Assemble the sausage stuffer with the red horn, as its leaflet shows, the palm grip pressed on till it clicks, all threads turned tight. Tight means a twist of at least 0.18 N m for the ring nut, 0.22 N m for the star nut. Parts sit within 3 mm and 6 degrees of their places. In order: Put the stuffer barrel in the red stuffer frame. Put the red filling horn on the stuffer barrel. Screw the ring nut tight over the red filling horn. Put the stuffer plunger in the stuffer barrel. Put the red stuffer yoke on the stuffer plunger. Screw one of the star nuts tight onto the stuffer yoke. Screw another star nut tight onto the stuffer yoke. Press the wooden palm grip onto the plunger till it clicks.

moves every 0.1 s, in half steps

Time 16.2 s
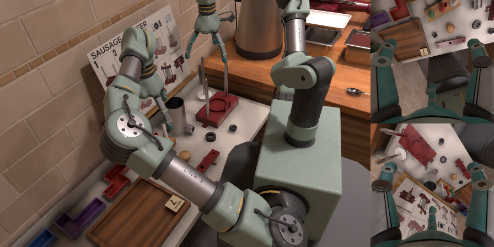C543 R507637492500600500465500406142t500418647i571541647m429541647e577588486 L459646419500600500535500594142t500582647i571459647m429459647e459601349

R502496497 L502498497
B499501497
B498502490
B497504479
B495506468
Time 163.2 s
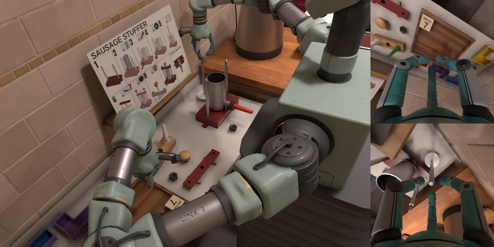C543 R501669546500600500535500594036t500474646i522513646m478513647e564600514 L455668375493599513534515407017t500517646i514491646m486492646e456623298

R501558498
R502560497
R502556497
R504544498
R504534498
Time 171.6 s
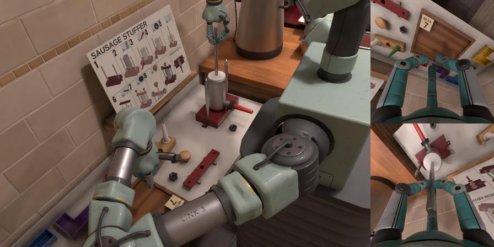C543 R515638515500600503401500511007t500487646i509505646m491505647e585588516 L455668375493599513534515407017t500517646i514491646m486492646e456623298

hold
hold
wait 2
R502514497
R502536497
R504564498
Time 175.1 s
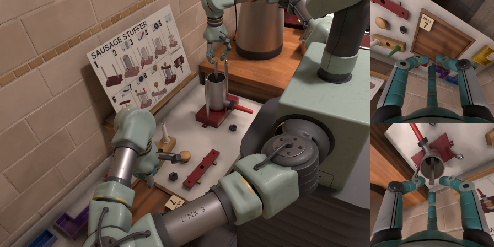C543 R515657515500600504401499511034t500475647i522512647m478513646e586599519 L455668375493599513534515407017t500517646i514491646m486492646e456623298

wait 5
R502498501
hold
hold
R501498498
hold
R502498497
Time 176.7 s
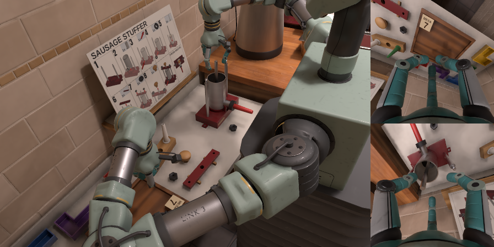C543 R512658509500600504400500494068t500458647i536521647m464521647e582599518 L455668375493599513534515407017t500517646i514491646m486492646e456623298

R466530414502432497500
R467536413499430497500
R471542411499430497500
R473546412499432497500
R475550411499432497500
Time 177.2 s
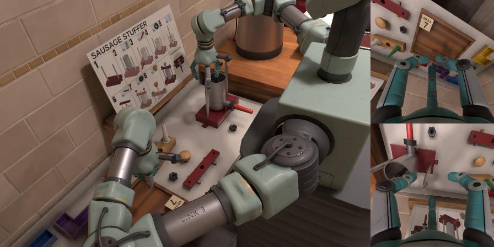C543 R504668489500600505418503442072t500456647i538522647m462522646e569604516 L455668375493599513534515407017t500517646i514491646m486492646e456623298

R478552411499432497500
R481556410499432497500
R482558411499432497500
R484560412498432496500
R486562413498430496500
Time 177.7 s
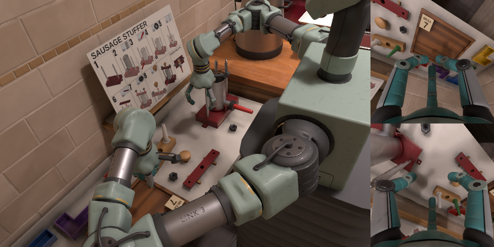C543 R499681471501600505457505410072t500456647i538522647m462522646e555614512 L455668375493599513534515407017t500517646i514491646m486492646e456623298

R489562413498430496500
R489564413498430499500
R490564414498432499500
R492564415497432498500
R495562417497432498500
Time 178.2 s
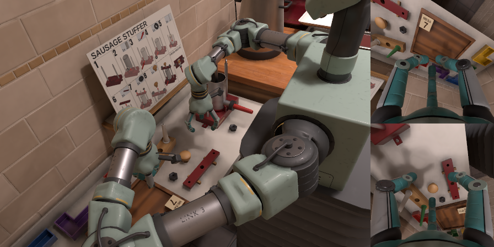C543 R496695452501600504508504400072t500456647i538522647m462522646e543627504 L455668375493599513534515407017t500517646i514491646m486492646e456623298

R496560420497432498500
R497560421498432499500
R499558422497432501500e470574448
R501558423496432499500e475576447
R501552431496434499500
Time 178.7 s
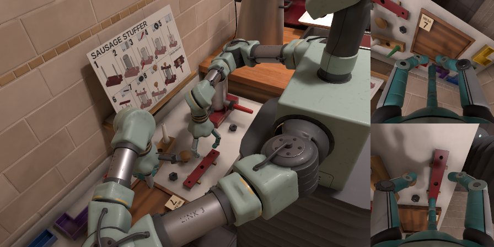C543 R495708435501600502556501417072t500456647i538522647m462522646e534642493 L454668375493599513534515407017t500517646i514491646m486492646e456623298

R501544438497440501500
R502534451496450502500
R503524463496464502500
R504514476497476501500
R502506487499486502500
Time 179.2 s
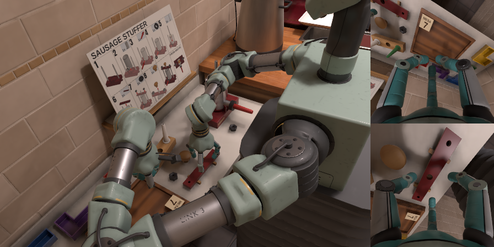C543 R494714426500600500578500437072t500456647i538522647m462522646e532651486 L454668375493599513534515407017t500517646i514491646m486492646e456623298

R503502492
hold
hold
R504498501500500500500
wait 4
R503498502
hold
hold
hold
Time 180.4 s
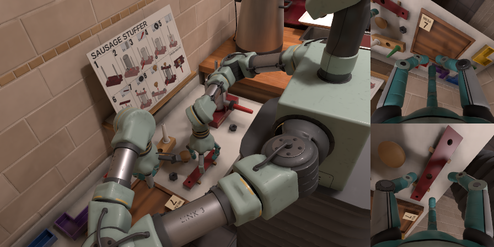C543 R495715425500600500580500440072t500456647i538522647m462522646e532652485 L455668375493599513534515407017t500517646i514491646m486492646e456623298

R503512502
R503528502
R504542501
R503544499
R503538499
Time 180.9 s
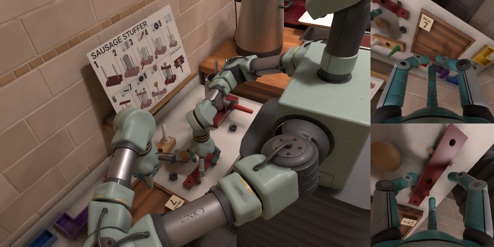C543 R495720426500600500580500440072t500456647i538522647m462522646e533656484 L454668375493599513534515407017t500517646i514491646m486492646e456623298

R503528499
R503518499
R502510501
hold
hold
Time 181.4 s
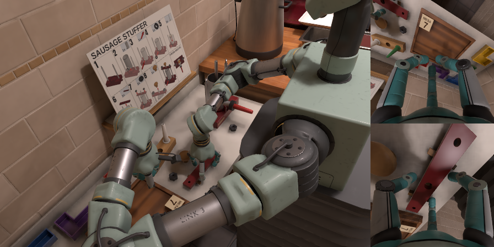C543 R495726425500600500580500440072t500456647i538522647m462522646e535659483 L455668375493599513534515407017t500517646i514491646m486492646e456623298

hold
Rt500505500i496498500m504498500
Rt500506500
Rt500506500i495498500m504498500
Rt500506500i495498500m504498500
Rt500506500i495497500m504498500
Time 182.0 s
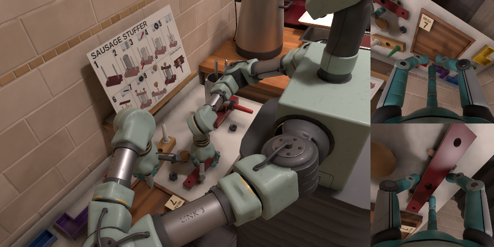C543 R495726426500600500580500440062t500462647i534520647m465520647e535659483 L455668375493599513534515407017t500517646i514491646m486492646e456623298

Rt500506500i496497500m504498500
Rt500506500i496497500m504497500
Rt500501499i495497500m504497500
Ri499500500m504497500
Rm504497500
Rm505497500
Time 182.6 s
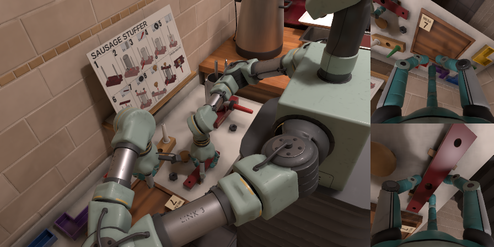C543 R495726425500600500580500440050t500466647i529517647m472517647e535659483 L455668375493599513534515407017t500517646i514491646m486492646e456623298

Rm505497500
Ri501500500m505497500
Rt500501500m502498500
Rt500510497i487492495m512491494
Rt500521492i474485488m524484486
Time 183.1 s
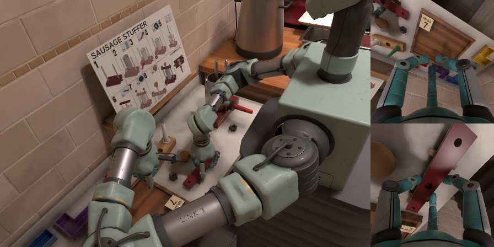C543 R495726426500600500580500440042t500467646i524515645m479515646e535659483 L454668375493599513534515407017t500517646i514491646m486492646e456623298

Rt500528487i468481481m531480479
Rt500529487i478483487m523481484
R504494501t500532485i489483492m513481489
R504484501t500529488i497482496m505480494
R503470499t500529487i498481495m504478493e493488503
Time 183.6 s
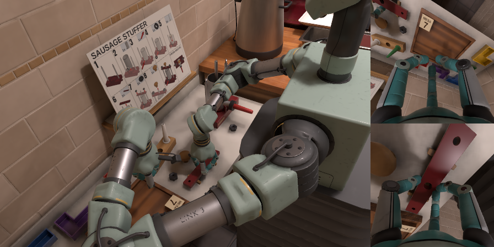C543 R495725426500600500580500440026t500467646i508513641m494513641e535659483 L454668375493599513534515407017t500517646i514491646m486492646e456623298

R503460499
R502456501t500530486i498480494m503477492
R502460501i499480495m501477493
R502468501
R503480499t500531486i501480495m500476493
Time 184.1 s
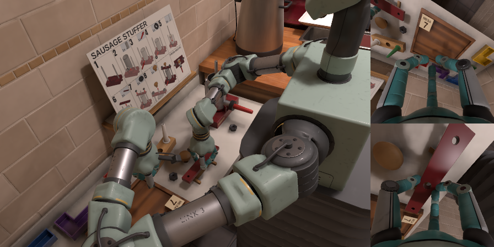C543 R495718426500600500580500439025t500466646i508512641m493512641e533654485 L454668375493599513534515407017t500517646i514491646m486492646e456623298

R503486499i502480495m499476493
Ri503480496m498476494
Ri504479496m497476494
hold
hold
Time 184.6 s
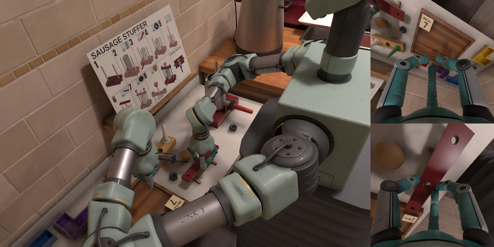C543 R495717425500600500580500440025t500465646i509511642m493511642e532653485 L454668375493599513534515407017t500517646i514491646m486492646e456623298

R507486514502500501500
R513474531503502502500t500533485i505479495m497477494
R521456555506504502500
R526442576506504502500
R534430590506504502500
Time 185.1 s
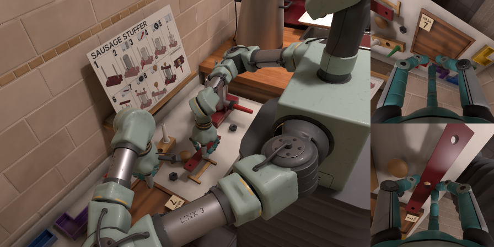C543 R498710435499600503579502438025t500465646i509510641m493511641e535648491 L454668375493599513534515407017t500517646i514491646m486492646e456623298

R535422598506504502500e551436571
R537418599507506500500
R535416598509506501500
R535416598509504501500
R534416597509504501500t500534484i505480496m496477495
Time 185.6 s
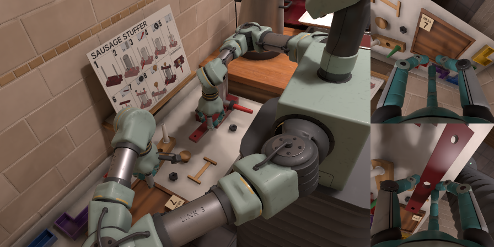C543 R505693456498600508576507436025t500465646i509510641m493511641e547633506 L455668375493599513534515407017t500517646i514491646m486492646e456623298

R534414597507504500500
R534412597507504500500
R532410596506504502500
R532410596
R530410595504502501500
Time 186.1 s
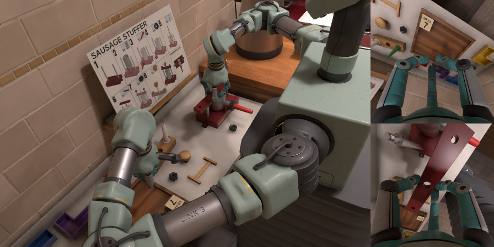C543 R512675477498599512574510434025t500465646i510510642m493511642e564617516 L455668375493599513534515407017t500517646i514491646m486492646e456623298

R529410594e575454521
R526410594e567464516
R525412596500498500500e564468512
R520416600498494499500
R517430600494490498500
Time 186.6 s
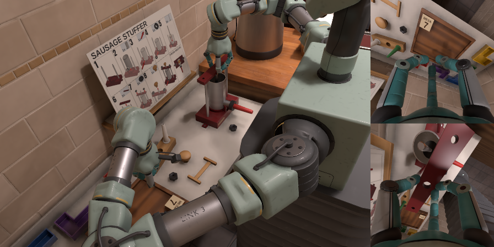C543 R516659496498599513575510435025t500465646i510510642m493511642e581609519 L455668375493599513534515407017t500517646i514491646m486492646e456623298

R512456593489488498500
R509476580488486497500
R505492561489488498500
R501500542491490499500
R502502523
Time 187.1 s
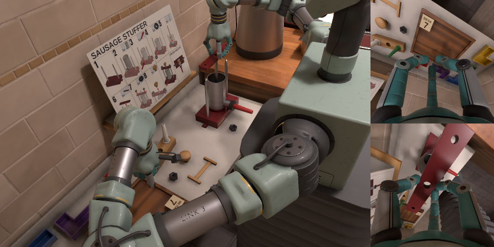C543 R518654513499600503581503441025t500465646i510510642m493511642e587609520 L455668375493599513534515407017t500517646i514491646m486492646e456623298

R502500511498496499500
hold
R501496498
hold
hold
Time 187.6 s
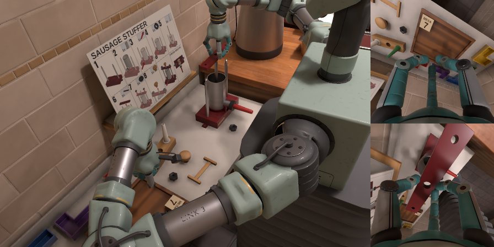C543 R518654514499600503582502442025t500465646i510510642m493511642e587610520 L455668375493599513534515407017t500517646i514491646m486492646e456623298

hold
hold
R501494496
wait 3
R502506494498502503500
R500514493498504503500
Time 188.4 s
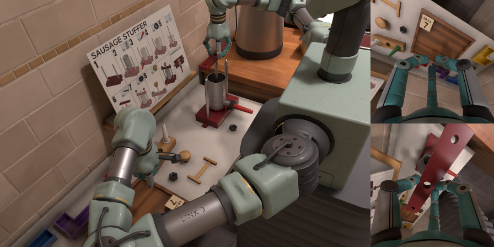C543 R517654514499600503582502442025t500465646i510510642m493511642e587610520 L455668375493599513534515407017t500517646i514491646m486492646e456623298

R502522494498504503500
R501522496
R502526497
R502530497
R503530495
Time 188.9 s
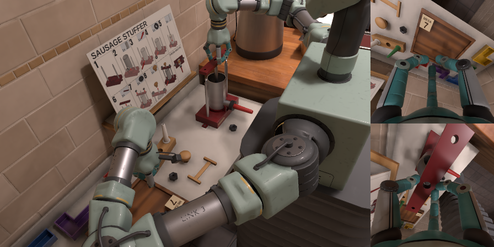C543 R517661513498600502581503441025t500465646i510510642m493511642e588614520 L455668375493599513534515407017t500517646i514491646m486492646e456623298

R503526495
R503516495
R502508497
hold
R502498497
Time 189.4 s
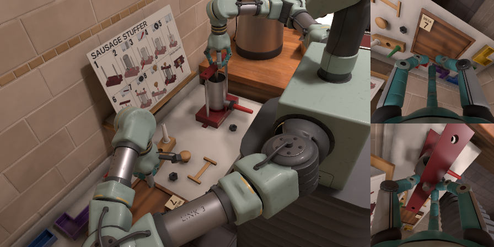C543 R517665513498600502581503441025t500465646i510510642m493511642e588617521 L455668375493599513534515407017t500517646i514491646m486492646e456623298

hold
hold
R503502499499500502500
R504508501
R504516501
R503518499
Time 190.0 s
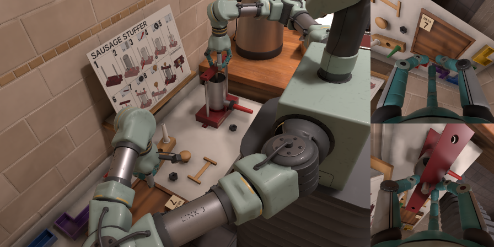C543 R518668513497600501581503441025t500465646i510510642m493511642e589618521 L455668375493599513534515407017t500517646i514491646m486492646e456623298

R503520499
R503520499
R503520499
R502518497
R502512497
